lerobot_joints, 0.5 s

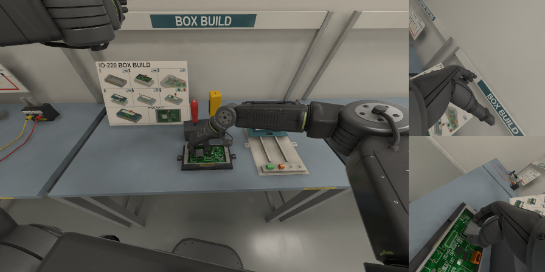R joints 95 16 -107 93 116 -43 -38, 444 88 52, 0 0 -100, -19 98 0, 25, tips 12 20 104, 20 57 105, 5 58 105, -8 34 48, -18 34 43. L joints 156 56 -127 124 -139 72 0, 544 246 483, 93 -37 -1, -37 -93 4, 81, tips 13 10 103, 18 -89 104, 3 -89 105, -11 -90 102, -24 -88 86. Torso joints 679. Base. Camera 132 15 498, 66 11 -74, 17 -99 0
{"right_j1.pos": 94.8, "right_j2.pos": 16.5, "right_j3.pos": -106.6, "right_j4.pos": 92.9, "right_j5.pos": 116.2, "right_j6.pos": -42.5, "right_j7.pos": -38.1, "right_grip.pos": 31, "right_thumb_x.pos": 12.1, "right_thumb_y.pos": 19.7, "right_thumb_z.pos": 104.5, "right_index_x.pos": 20.2, "right_index_y.pos": 57.0, "right_index_z.pos": 105.4, "right_middle_x.pos": 5.0, "right_middle_y.pos": 57.8, "right_middle_z.pos": 105.1, "right_ring_x.pos": -8.2, "right_ring_y.pos": 34.1, "right_ring_z.pos": 47.7, "right_little_x.pos": -18.1, "right_little_y.pos": 33.9, "right_little_z.pos": 43.5, "left_j1.pos": 156.4, "left_j2.pos": 55.9, "left_j3.pos": -127.1, "left_j4.pos": 124.5, "left_j5.pos": -139.2, "left_j6.pos": 72.0, "left_j7.pos": 0.3, "left_grip.pos": 100, "left_thumb_x.pos": 12.7, "left_thumb_y.pos": 10.3, "left_thumb_z.pos": 103.3, "left_index_x.pos": 17.7, "left_index_y.pos": -89.0, "left_index_z.pos": 104.3, "left_middle_x.pos": 3.3, "left_middle_y.pos": -89.5, "left_middle_z.pos": 105.3, "left_ring_x.pos": -10.5, "left_ring_y.pos": -90.1, "left_ring_z.pos": 102.1, "left_little_x.pos": -23.6, "left_little_y.pos": -87.9, "left_little_z.pos": 85.7, "t1.pos": 678.5, "forward.pos": 0.0, "left.pos": 0.0, "turn_left.pos": 0.0}

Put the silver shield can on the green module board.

{"right_j1.pos": 87.2, "right_j2.pos": 18.4, "right_j3.pos": -101.2, "right_j4.pos": 87.2, "right_j5.pos": 123.6, "right_j6.pos": -46.9, "right_j7.pos": -46.6, "right_grip.pos": 13, "right_thumb_x.pos": 15.1, "right_thumb_y.pos": 37.7, "right_thumb_z.pos": 99.5, "right_index_x.pos": 18.2, "right_index_y.pos": 46.1, "right_index_z.pos": 102.4, "right_middle_x.pos": 5.0, "right_middle_y.pos": 48.8, "right_middle_z.pos": 101.1, "right_ring_x.pos": -8.2, "right_ring_y.pos": 35.1, "right_ring_z.pos": 46.7, "right_little_x.pos": -18.1, "right_little_y.pos": 34.9, "right_little_z.pos": 42.5, "left_j1.pos": 156.3, "left_j2.pos": 55.9, "left_j3.pos": -127.1, "left_j4.pos": 124.5, "left_j5.pos": -139.2, "left_j6.pos": 72.0, "left_j7.pos": 0.4, "left_grip.pos": 100, "left_thumb_x.pos": 12.7, "left_thumb_y.pos": 10.3, "left_thumb_z.pos": 103.3, "left_index_x.pos": 17.7, "left_index_y.pos": -89.0, "left_index_z.pos": 104.3, "left_middle_x.pos": 3.3, "left_middle_y.pos": -89.5, "left_middle_z.pos": 105.3, "left_ring_x.pos": -10.5, "left_ring_y.pos": -90.1, "left_ring_z.pos": 102.1, "left_little_x.pos": -23.6, "left_little_y.pos": -87.9, "left_little_z.pos": 85.7, "t1.pos": 678.6, "forward.pos": -0.2, "left.pos": 0.1, "turn_left.pos": 0.0}
